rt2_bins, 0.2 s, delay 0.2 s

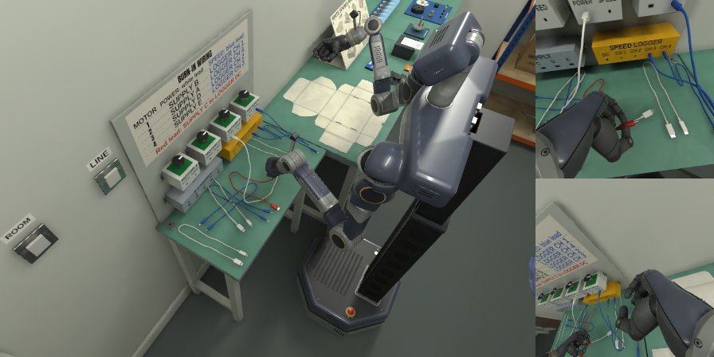R 489 -324 372, 11 87 -48, 93 -26 -26, 6, tips 17 32 106, 18 63 108, 6 43 74, -10 40 66, -21 39 60. L 445 30 89, -11 -49 -86, -95 -20 24, 0, tips 18 -34 107, 19 -54 109, 7 -45 62, -10 -43 56, -22 -42 51. Base. Camera 69 819 1216, 28 -51 -81, -86 -51 2

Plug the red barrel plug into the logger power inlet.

0 128 128 128 128 128 128 237 128 128 128 128 128 128 128 128 128 128 128 128 128 128 128 145 130 129 128 126 178 255 128 128 128 128 128 128 128 128 128 128 128 128 128 128 128 128 128 128
